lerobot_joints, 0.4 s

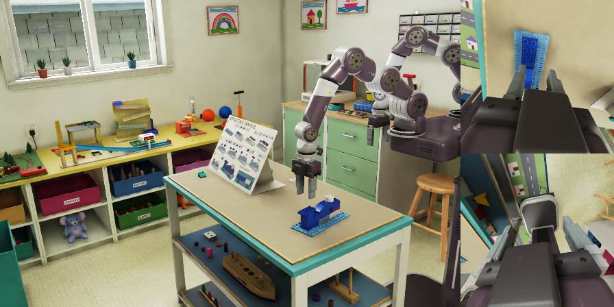R joints -30 23 27 109 0 21 31, 348 -22 165, 0 0 -100, 0 -100 0, 94. L joints 78 50 0 103 0 27 19, 150 598 139, 0 0 -100, 99 12 0, 43. Torso joints 744. Base. Camera -860 1507 731, 82 -49 -31, -53 -85 -5
{"right_j1.pos": -30.4, "right_j2.pos": 23.2, "right_j3.pos": 27.0, "right_j4.pos": 109.2, "right_j5.pos": -0.3, "right_j6.pos": 20.6, "right_j7.pos": 30.7, "right_grip.pos": 100, "left_j1.pos": 77.7, "left_j2.pos": 50.0, "left_j3.pos": -0.2, "left_j4.pos": 103.1, "left_j5.pos": 0.1, "left_j6.pos": 27.0, "left_j7.pos": 19.1, "left_grip.pos": 45, "t1.pos": 744.0, "forward.pos": 0.0, "left.pos": 0.0, "turn_left.pos": 0.0}

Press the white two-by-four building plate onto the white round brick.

{"right_j1.pos": -30.4, "right_j2.pos": 23.1, "right_j3.pos": 27.0, "right_j4.pos": 109.3, "right_j5.pos": -0.2, "right_j6.pos": 20.5, "right_j7.pos": 30.6, "right_grip.pos": 100, "left_j1.pos": 65.1, "left_j2.pos": 47.2, "left_j3.pos": 2.7, "left_j4.pos": 108.1, "left_j5.pos": 0.0, "left_j6.pos": 22.0, "left_j7.pos": 27.7, "left_grip.pos": 52, "t1.pos": 744.0, "forward.pos": 0.0, "left.pos": 0.0, "turn_left.pos": 0.0}
